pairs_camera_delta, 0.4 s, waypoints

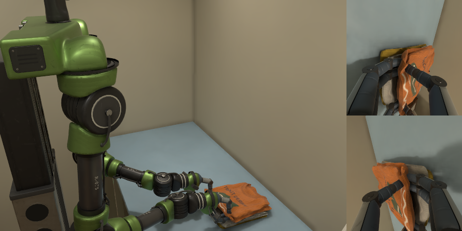R 215 388 1200, 69 53 50, -63 77 5, 4, tips 0 -8 141, 12 12 144, -12 13 144. L 156 339 1319, 69 53 50, 64 -77 -6, 3, tips 0 8 140, 12 -11 143, -12 -12 143. Base. Camera 1693, -3 -92 -39

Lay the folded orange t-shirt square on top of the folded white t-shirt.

R: position x=+0 y=+3 z=+1 grip=-4 thumb thumb_x=+0 thumb_y=+17 thumb_z=-9 index index_x=+0 index_y=-15 index_z=-6 middle middle_x=+0 middle_y=-17 middle_z=-7 | L: position x=+0 y=+3 z=+2 grip=-3 thumb thumb_x=+0 thumb_y=-17 thumb_z=-7 index index_x=+0 index_y=+15 index_z=-6 middle middle_x=+0 middle_y=+14 middle_z=-4 | base forward=+0 left=+0 turn_left=+0.0
